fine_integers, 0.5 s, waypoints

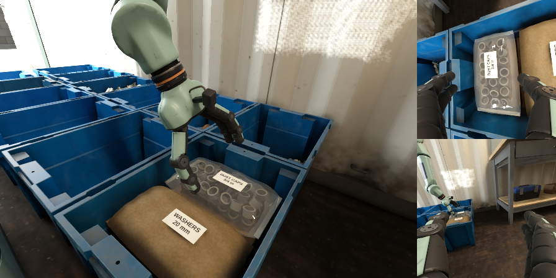R 635 -57 515, 17 98 -11, 96 -19 -19, 152, tips 0 -92 177, 15 90 178, -15 90 178. L 387 583 326, 35 30 -89, 1 -95 -32, 132, tips 0 78 177, 15 -76 179, -15 -76 178. Camera 590 273 567, -52 72 -47, 80 60 4
63534,-5728,51524,-15025,-10377,-11422,15230,0,-9175,17672,1517,9013,17823,-1517,9013,17823,38669,58303,32646,-27767,718,-5110,13194,0,7811,17667,1517,-7644,17855,-1517,-7622,17824

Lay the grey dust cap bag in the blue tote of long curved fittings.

63532,-5694,51544,-15009,-10377,-11418,15230,0,-9174,17672,1517,9012,17824,-1517,9012,17824,39671,57335,28647,-27969,684,-5099,13237,0,7818,17666,1517,-7740,17845,-1517,-7655,17818
